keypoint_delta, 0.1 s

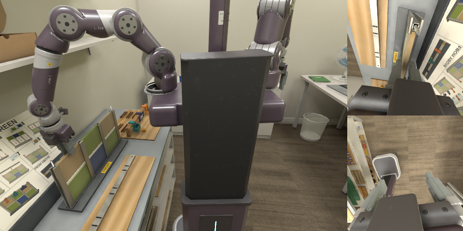R 485 350 925, 0 100 0, 100 0 -2, 94. L -441 450 594, 2 98 17, -99 -1 16, 20. Base. Camera 683, -2 47 88, 100 5 0

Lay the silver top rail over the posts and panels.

R500500500 L514469501482503496521501489
